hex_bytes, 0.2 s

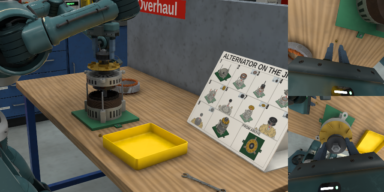R -148 297 1395, -1 100 -1, 92 0 -38, 57. L -160 486 1570, -1 100 0, -85 -1 -53, 18. Base. Camera 547, 0 31 95, 100 -1 0

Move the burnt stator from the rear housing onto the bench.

7D38186AA80080080091B800800800800800800D6A800800800
